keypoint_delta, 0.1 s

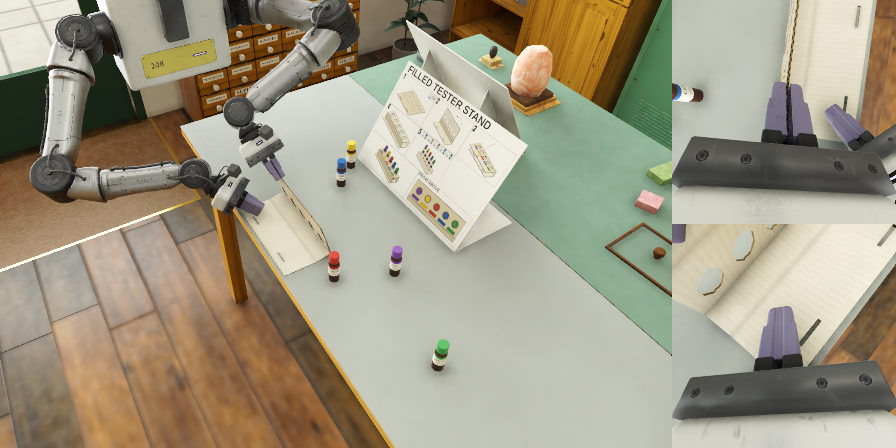R -188 961 987, 86 46 -23, -26 0 -97, 0. L -132 875 1017, 54 67 -51, -82 28 -49, 2. Base. Camera 986, 1 72 70, 100 -1 0

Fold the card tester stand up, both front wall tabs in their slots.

R499511502497505501497505501 L496511500523494515514492510 B500500500
